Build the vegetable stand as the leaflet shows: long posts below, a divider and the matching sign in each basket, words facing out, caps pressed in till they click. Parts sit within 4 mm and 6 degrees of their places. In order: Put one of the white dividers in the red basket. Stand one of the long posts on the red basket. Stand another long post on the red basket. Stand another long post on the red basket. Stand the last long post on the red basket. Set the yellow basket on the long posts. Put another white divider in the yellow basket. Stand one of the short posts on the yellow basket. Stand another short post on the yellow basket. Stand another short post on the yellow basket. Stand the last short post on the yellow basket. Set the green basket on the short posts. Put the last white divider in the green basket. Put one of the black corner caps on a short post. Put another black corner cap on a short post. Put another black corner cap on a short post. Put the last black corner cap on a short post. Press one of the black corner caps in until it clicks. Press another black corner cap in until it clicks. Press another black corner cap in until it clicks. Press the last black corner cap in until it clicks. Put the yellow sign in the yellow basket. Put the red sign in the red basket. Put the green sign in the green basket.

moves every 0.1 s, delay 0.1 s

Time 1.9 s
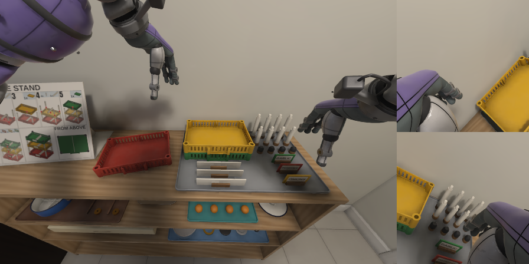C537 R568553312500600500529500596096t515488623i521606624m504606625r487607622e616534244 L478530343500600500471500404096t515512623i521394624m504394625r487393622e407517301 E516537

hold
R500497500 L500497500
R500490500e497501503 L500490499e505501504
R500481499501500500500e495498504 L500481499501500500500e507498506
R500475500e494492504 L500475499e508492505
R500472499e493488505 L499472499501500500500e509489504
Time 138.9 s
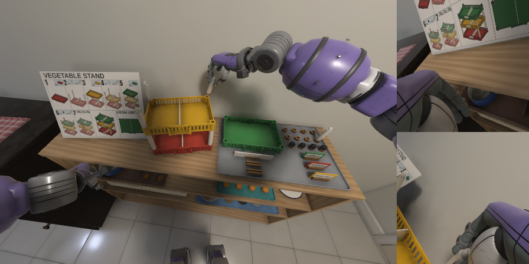C550 R515567372475592529441462571009t515534624i524557626m506559625r490543555e599541294 L409622296500600500569500428026t515474624i524433625m506433626r490460566e375539236 E496550

R499504502496499502500
R498505502496499503500
R498504502498499502500
R499503500
R500502499
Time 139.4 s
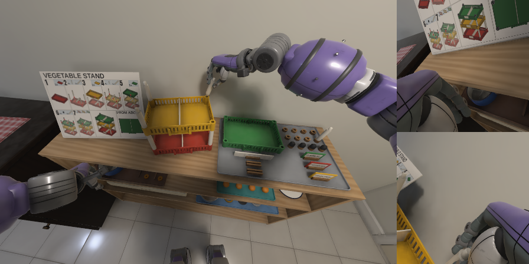C550 R514569372472593525441463572009t515534624i524557626m506559625r490543555e598542295 L409622296500600500569500428026t515474624i524433625m506433626r490460566e375539236 E496550

R501502499
R501501499
R501501498
R502501498
R501501499499500500500
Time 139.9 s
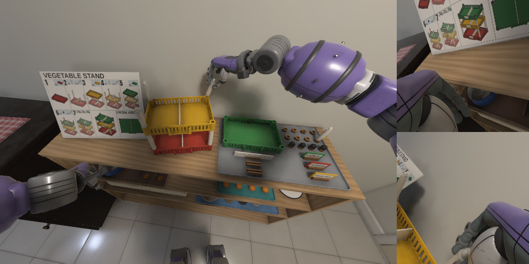C550 R514570372472593525441463572009t515534624i524557626m506559625r490543555e599542294 L409622296500600500569500428026t515474624i524433625m506433626r490460566e375539236 E496550

R499500502497500498500
R496500505494500495500
R495500506493500494500
R495499506493500494500
R496500505494500494500
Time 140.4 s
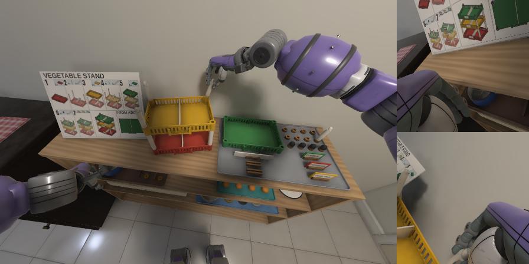C550 R514570373478596517439473574009t515534624i524557626m506559625r490543555e594540298 L409622296500600500569500428026t515474624i524433625m506433626r490460566e375539236 E496550

R495500505494500495500
R496501505494500495500
R496501505495500495500
R495501505495500495500
R495501505495500495500
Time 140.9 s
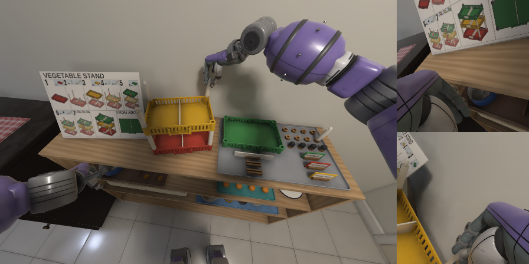C550 R512570375487599506437487576009t515534624i524557626m506559625r490543555e586536304 L409622296500600500569500428026t515474624i524433625m506433626r490460566e375539236 E496550

R496503505495500495500
R497504504495500496500i497489495m500493497
R498502503
R499501501499500499500
R500500500
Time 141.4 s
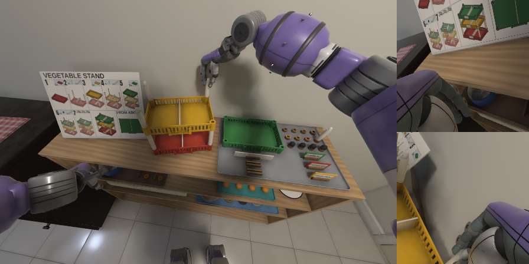C550 R510572377493600499436497577009t515534624i524557626m506559625r490543555e580535307 L409622296500600500569500428026t515474624i524433625m506433626r490460566e375539236 E496550

hold
Rt503515495i498490496m500494498
Rt501507498i499495498m500497499
R500501500t500499500i500501500m500500499
Rt500499500m500501500
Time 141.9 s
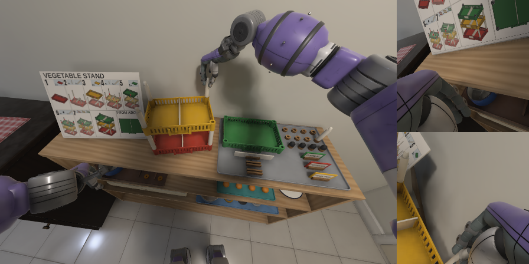C550 R510572377494600499436497577011t515533624i524557626m506560625r490543555e580535307 L409622296500600500569500428026t515474624i524433625m506433626r490460566e375539236 E496550

Rt500499500i500502500m500502500
Rt500498500i500502500m500502500
Rt500496500i500504500m500504500
Rt500491500i499512500m500510500r500498505
Rt500490500i499513500m500511501r500497506
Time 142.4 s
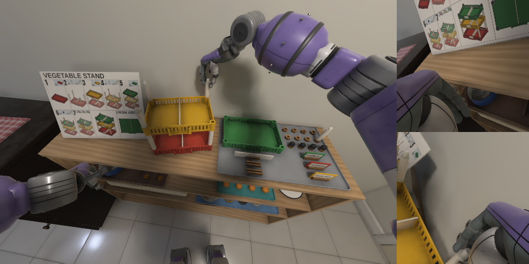C550 R510572377494600499436497577022t515528625i524564626m506565625r490542556e580535307 L409622296500600500569500428026t515474624i524433625m506433626r490460566e375539236 E496550

R500492500m500507501r500497507
R500481500m500503500r500500506
R502472499i500501500e501484501
R506469498500501500500e503482499
R521477496500503500500r500500501e514488493
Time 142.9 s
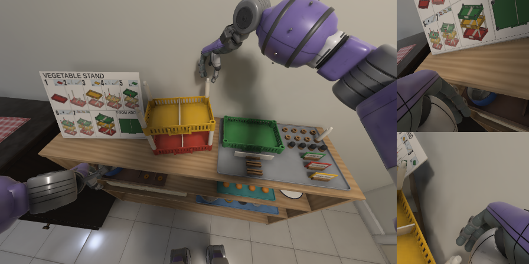C550 R511562377494600499437497577037t515521624i523573626m506573625r490541565e581530306 L409622296500600500569500428026t515474624i524433625m506433626r490460566e375539235 E496550

R538488492500506500500
R549504489499508499500
R553510489499508499500
R553513489500508499500
R553515489500508499500
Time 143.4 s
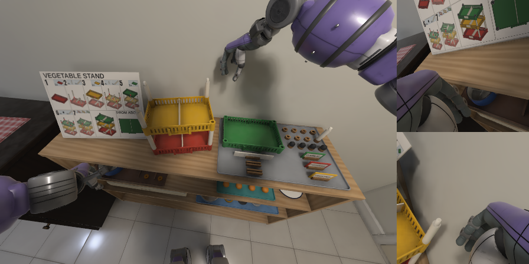C550 R536562372495600499447498585038t515521624i523573626m506573625r490540566e598531296 L409622296500600500569500428026t515474624i524433625m506433626r490460566e375539236 E496550

R552516489499508499500e531504471
R553517488499509499500e529502470
R551516489500508499500
R553516489500508499500
R552516489499508500500
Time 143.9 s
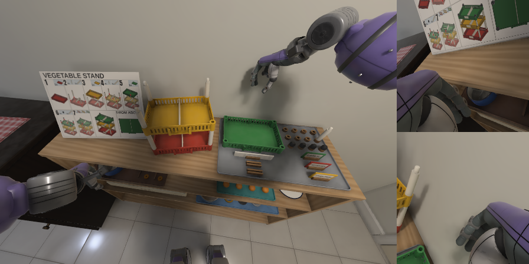C550 R566571365496600500462499593038t515521624i523573626m506573625r490540566e613533280 L409622296500600500569500428026t515474624i524433625m506433626r490460566e375539235 E496550

R553517489499509500500
R552517488500508499500
R552516488500508499500
R553516489500509499500
R552516489500508499500
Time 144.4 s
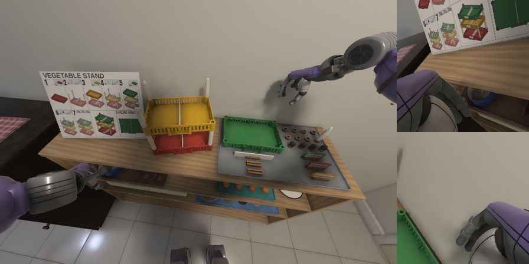C550 R592579359497600500476499597038t515521624i523573626m506573625r490540566e621534265 L409622296500600500569500428026t515474624i524433625m506433626r490460566e375539236 E496550

R552516489500508499500
R552516489500508499500
R553517489499508499500
R553517489499509499500
R551517489500509499500
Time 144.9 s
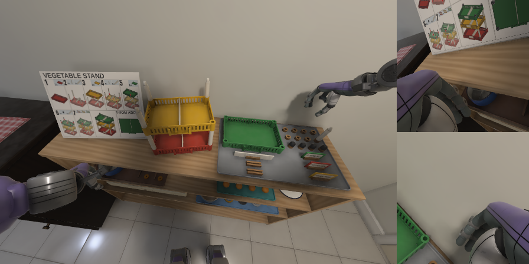C550 R619588353498600500490500600038t515521624i523573626m506573625r490540566e624534256 L409622296500600500569500428026t515474624i524433625m506433626r490460566e375539235 E496550

R551518488500508499500
R546519490500507499500
R542521491500508499500
R530521494500507499500
R516519497500504499500
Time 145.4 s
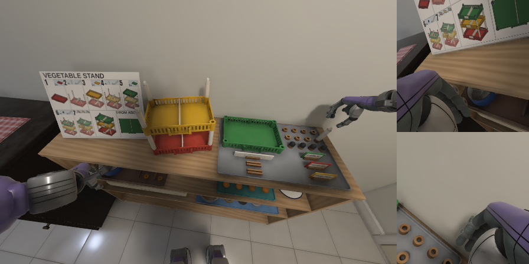C550 R642598348499600500504500600038t515521624i523573626m506573625r490540566e624535254 L409622296500600500569500428026t515474624i524433625m506433626r490460566e375539235 E496550

R507513499500502499500
R502506500
R500501500
hold
Rt500502500i500497500m500499500
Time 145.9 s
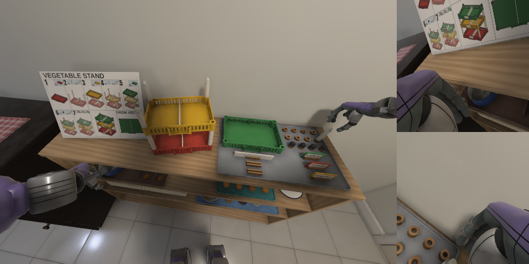C550 R644602348500600500506500600038t515521624i523573626m506573625r490540566e624536255 L409622296500600500569500428026t515474624i524433625m506433626r490460566e375539235 E496550

R500506500t500505500i500493500m500495500
R500514500t500505500
R499520500t500505500i500493500m500495500
R500522500t500505500i500493500m500495500
R499517500t500504500i500493500m500495500
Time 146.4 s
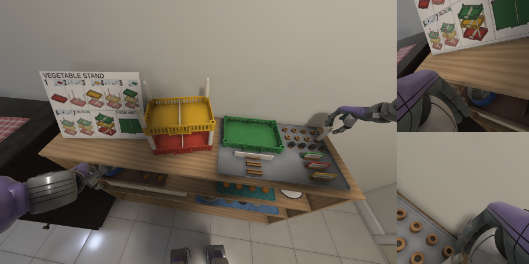C550 R644609348500600500506500600023t515527624i524564626m506567625r490540566e623538256 L409622296500600500569500428026t515474624i524433625m506433626r490460566e375539235 E496550

R500511500t500505500i500493499m500495500
Rt500504500i500493499m500495500
Rt500505500i500494500m500495500
R500500501t500505500i500495500m500495500
Rt500500499m501500500
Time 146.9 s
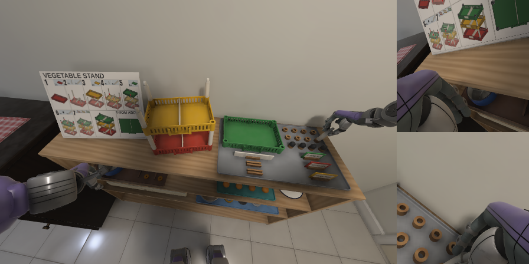C550 R644612348500600500506500600011t515532625i524555626m506560626r490540566e623539257 L409622296500600500569500428026t515474624i524433625m506433626r490460566e375539236 E496550

Rt501507498i499498499m500497499
Rt501514496i499496498m500495497r500500497
Rt502518494i498494497m499492496
R500497500t501515495r500500497
R500492500i499493497m500490496r500500497
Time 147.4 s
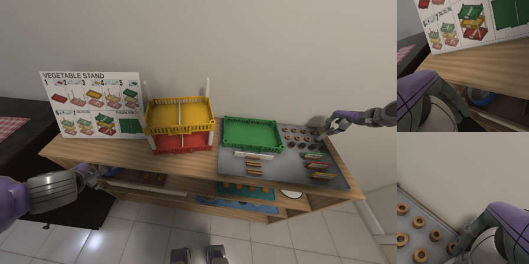C550 R644612348500600500506500600007t516535624i523553625m506560625r490540563e623539257 L409622296500600500569500428026t515474624i524433625m506433626r490460566e375539235 E496550

R500486500t501514496m500490496
R500482500i499494498r500500497
R495482499500499500500
R487482498501497501500t501515494m499489495r500501497
R475482497502493501500t501515495
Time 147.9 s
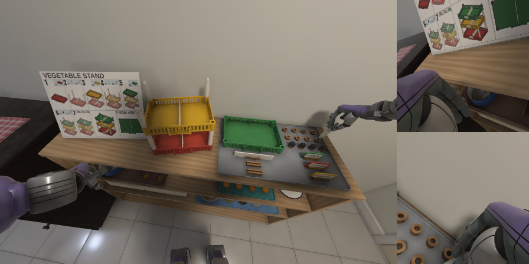C550 R641603348500600501504499600007t516535624i524552625m506560626r490541559e624536254 L409622296500600500569500428026t515474624i524433625m506433626r490460566e375539235 E496550

R464481496503490502500r500501498
R455481495503488502500t501515495r500501498
R451482494504487503500
R449482494504486503500
R448483494504486503500
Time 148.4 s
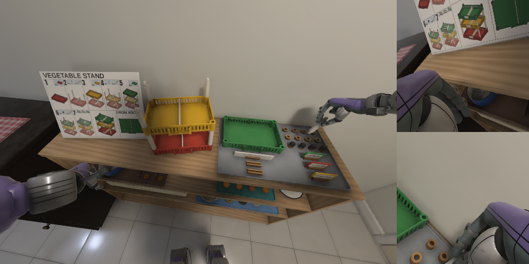C550 R615592345495600507480492598006t516535624i524552625m505560626r490542556e626531246 L409622296500600500569500428026t515474624i524433625m506433626r490460566e375539236 E496550

R448483494504486503500
R448483495504486503500
R449483495504486503500
R448483494504486503500
R448483494504486503500
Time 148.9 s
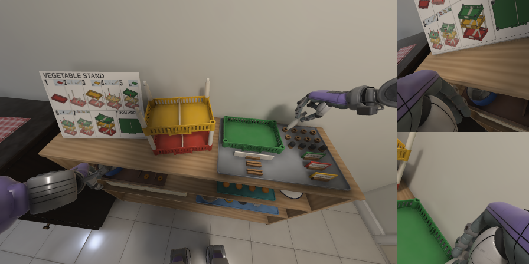C550 R590584343489599512459484590006t516535624i524552625m505560626r490542556e626530245 L409622296500600500569500428026t515474624i524433625m506433626r490460566e375539236 E496550

R448484494504486503500
R448483495504486504500t500515495m500488495r499501500
R448483495504486503500
R449483495504486503500
R449484494503486503500
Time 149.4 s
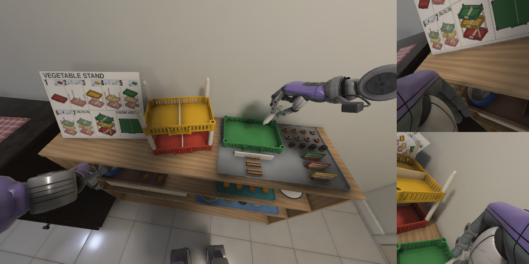C550 R562575340481597516439475575006t515535624i524552625m505560626r489543556e625532251 L409622296500600500569500428026t515474624i524433625m506433626r490460566e375539236 E496550

R449484495504486503500e494505523
R447483495504486503500
R449483495504487503500
R450487494504486503500
R452488495504486503500
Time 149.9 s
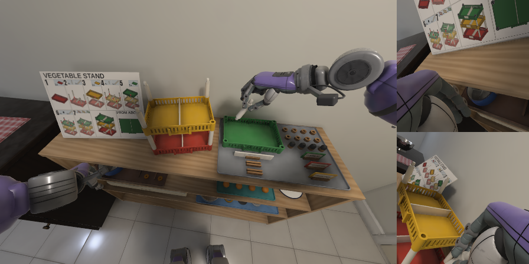C550 R532566337471594517422467553006t515535624i524552625m505560626r489543556e620536265 L409623296500600500569500428026t515474624i524433625m506433626r490460566e375539236 E496550

R456492496504487503500
R466499497503489502500
R480506498502492501500
R492508499502496501500
R498504499t499515495m500488494
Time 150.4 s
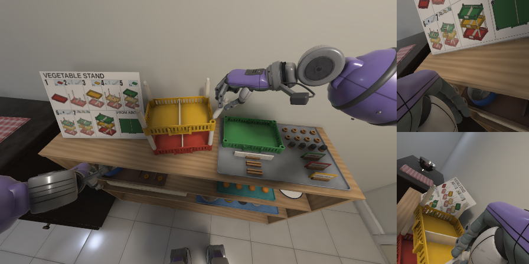C550 R520567336466593516416463540006t515535624i524552625m505560626r489543556e615541275 L409623296500600500569500428026t515474624i524433625m506433626r490460566e375539236 E496550

R500500500500500501500
R500500500
hold
R500502499501501499500
R499503497503502498500
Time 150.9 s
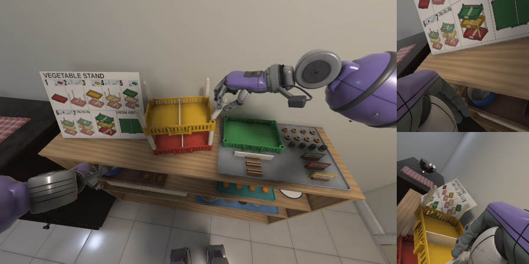C550 R519567336466593517416462540006t515535624i524552625m505560625r489543556e615541275 L409622296500600500569500428026t515474624i524433625m506433626r490460566e375539236 E496550

R498504496504502497500
R498504497503501498500
R499503499
R501502500
R502502500
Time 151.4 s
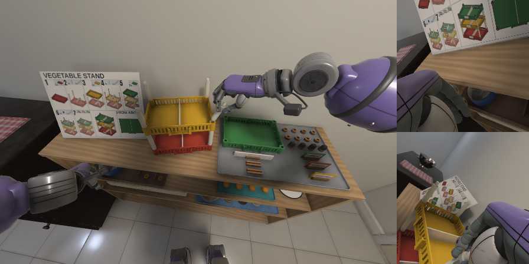C550 R519569335469593521416463540006t515535624i524552625m505560625r489543556e615541274 L409622296500600500569500428026t515474624i524433625m506433626r490460566e375539236 E496550

R502501499
hold
R501500499
R501501499
R499501501499500497500
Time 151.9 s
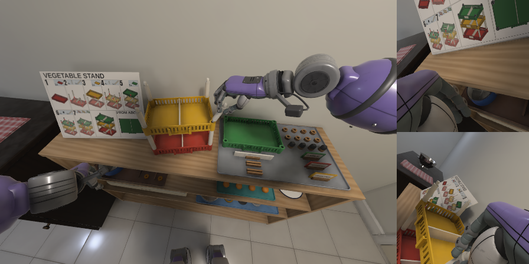C550 R520570334469593521416463540006t515535624i524552625m505560625r489543556e616541273 L409622296500600500569500428026t515474624i524433625m506433626r490460566e375539236 E496550

R496500502497500493500
R493499503496500492500e490494518
R493499504496500492500
R494500503497500492500
R494500503497500492500
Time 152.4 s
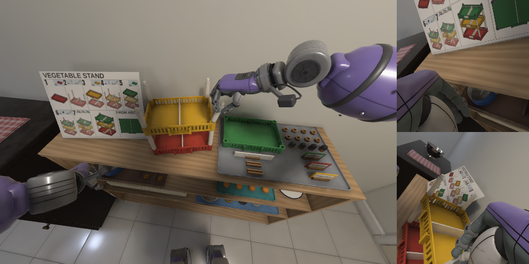C550 R517570335483597515412478542006t515535624i524551625m505560625r489543556e611539281 L409622296500600500569500428026t515474624i524433625m506433626r490460566e375539235 E496550

R494501503497500493500
R494501503497500493500
R494501502497500494500
R494502503497500493500
R494503503497500494500
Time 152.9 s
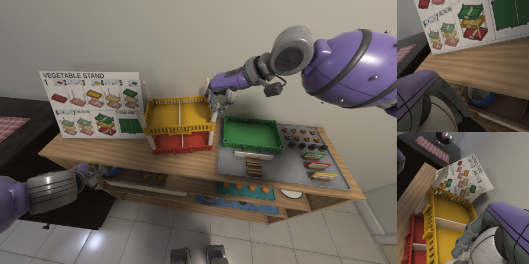C550 R515570337494599510410491542006t515535624i524551625m505560625r489543556e605537289 L409622296500600500569500428026t515474624i524433625m506433626r490460566e375539235 E496550

R494503502497500495500t499516495i499497499m500488494
R496502501498500496500
hold
hold
Rt499515495 Lm500499500
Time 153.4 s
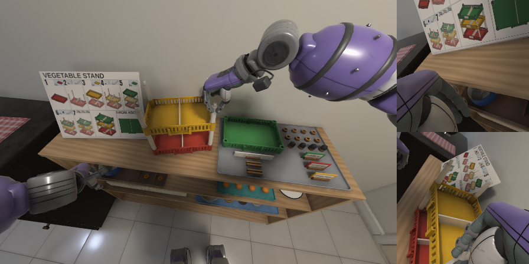C550 R513571337500600506410497543006t515535624i524552625m506560625r489543556e601536292 L409622296500600500569500428026t515474624i524433625m506433626r490460566e375539235 E496550

R500501501t499507498i499498500m500494498 Lt500501500i500499500
Rt500499500i500501500m500500501 L500501500
R500501500m500501500
Rt500499500i500502500m500501500
Rt500498500i500503500m500502499
Rt500497500i500504500m500503499
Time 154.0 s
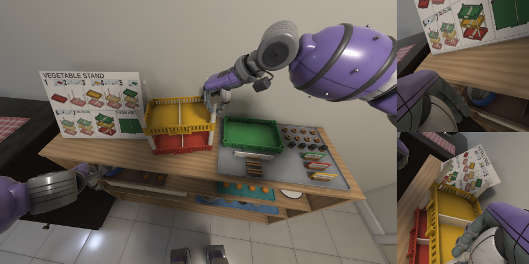C550 R513572337500600507410497543010t515533625i524553625m506562626r489543556e601537292 L409623296500600500569500428028t515475624i524432625m506432626r490460566e375539236 E496550

Rt500492500i500514500m500509499r500498504
Rt500494500m500507500r501497506 L499499501
R500494500m501503500r501498508 L497492504
R500489500 L495483508
R500486500r500500504 L493473512
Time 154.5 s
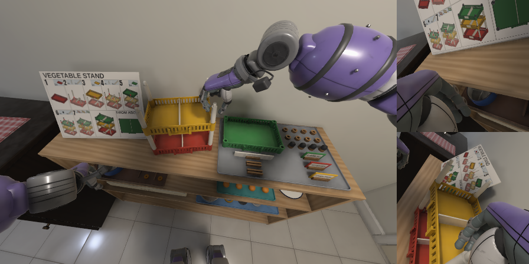C550 R513570337500600507410497543028t514526625i524567625m506569625r490540563e601536293 L408620297500600500569500428028t515475624i524432625m506432626r490460566e374538234 E496550

R500486500t501500500 L492466517
R501485501 L491459521500501500500
R503485501r500500501 L492454524
R504484501 L494451524500501500500
R506486502501499500500 L497452523500501501500
